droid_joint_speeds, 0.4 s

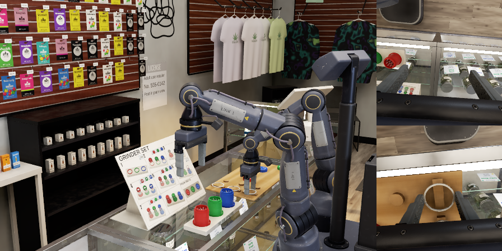R joints -51 25 -39 113 -5 53 17, 388 -128 30, 0 0 -100, -1 100 0, 56. L joints -23 0 -46 59 -20 111 -32, 309 472 323, 0 0 -100, 0 100 0, 110. Torso joints 535. Base. Camera -368 1510 748, 54 -81 -23, -83 -55 0

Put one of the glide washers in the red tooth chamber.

[-0.37, 0.03, 0.06, -0.46, 0.07, 0.56, 0.34, 0.51, 0.00, 0.00, 0.00, 0.00, 0.00, 0.00, 0.00, 0.00, 0.000, 0.000, 0.000, 0.000]
